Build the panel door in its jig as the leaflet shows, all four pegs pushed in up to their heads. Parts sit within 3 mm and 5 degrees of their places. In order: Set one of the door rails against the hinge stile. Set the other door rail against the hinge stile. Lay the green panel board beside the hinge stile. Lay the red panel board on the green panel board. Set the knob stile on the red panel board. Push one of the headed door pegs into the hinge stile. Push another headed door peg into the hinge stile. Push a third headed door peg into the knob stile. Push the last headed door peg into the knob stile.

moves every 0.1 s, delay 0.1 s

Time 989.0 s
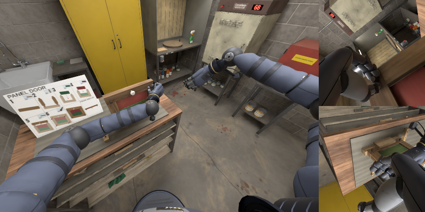C546 R548586386476551583441560446069t515505625i521589625m504588625r487589622l473591609e616550296 L487600387447510584415491448012t515468624i524442625m507441626r490457556l478458551e421594297 E495546

Lt500506500m500486499r500502506l500501503
Lr500501504l501502506
Lt500502500m500499500l501501504
Lt500502501r500500502l500500503
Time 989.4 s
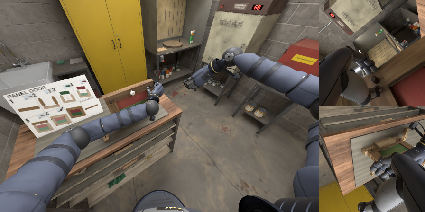C546 R548586386475551583441560446069t515505625i521589625m504588625r487589622l473591609e616550296 L487600387447510584415491448030t515475624i524431625m507428625r490459561l479461557e421594297 E495546

Lm500503501l500500502
Lr500500502l500500502
Lr500500502
Lt501501500r500500502
Lt501505500i500496500m500496500
L502500497t501515500i500487501m500488500r500501501
